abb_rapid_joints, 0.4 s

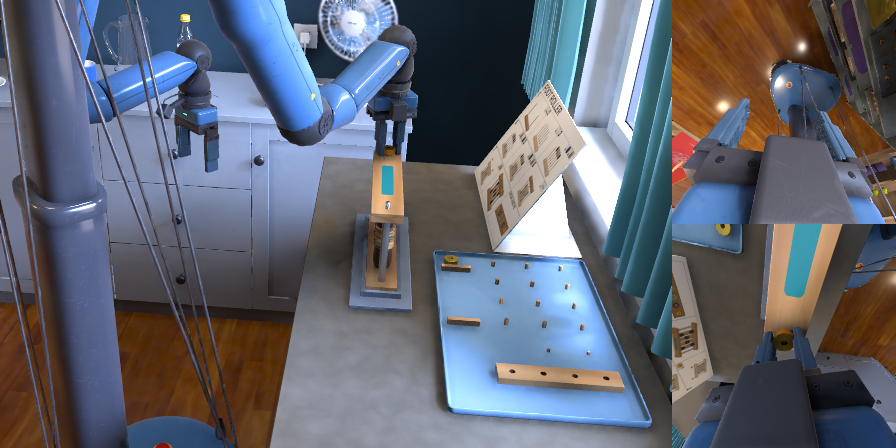R joints -19 27 82 0 -109 129, 561 -48 203, 0 0 -100, -94 34 0, 27. L joints 6 -29 132 0 -103 0, 256 233 144, 0 0 -100, 10 -100 0, 94. Torso joints 823. Base. Camera -476 -1188 832, 55 69 -47, 80 -60 4
T_ROB_R: MoveAbsJ [-19.2,26.7,82.0,0.0,-108.7,129.0], vmax, fine, tool0;
T_ROB_R: g_MoveTo 27.2;
T_ROB_L: MoveAbsJ [5.9,-28.6,131.8,0.3,-103.1,-0.2], vmax, fine, tool0;
T_ROB_L: g_MoveTo 94.0;
Set_torso [823.3];
Set_base [0.0,0.0,0.0];

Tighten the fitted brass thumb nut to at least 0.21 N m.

T_ROB_R: MoveAbsJ [-19.2,26.6,82.2,0.0,-108.7,168.5], vmax, fine, tool0;
T_ROB_R: g_MoveTo 42.2;
T_ROB_L: MoveAbsJ [6.0,-28.7,131.9,0.3,-103.1,-0.2], vmax, fine, tool0;
